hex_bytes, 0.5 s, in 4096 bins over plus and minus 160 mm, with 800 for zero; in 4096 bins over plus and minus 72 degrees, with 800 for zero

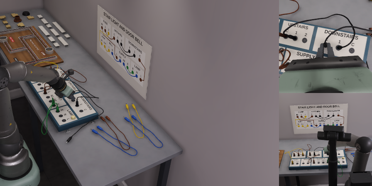R -266 1108 1426, 34 85 41, 77 0 -64, 11. Base. Camera 1168, 5 59 80, 100 -9 0

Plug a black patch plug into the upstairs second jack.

7E88077B0803800802C57800800800
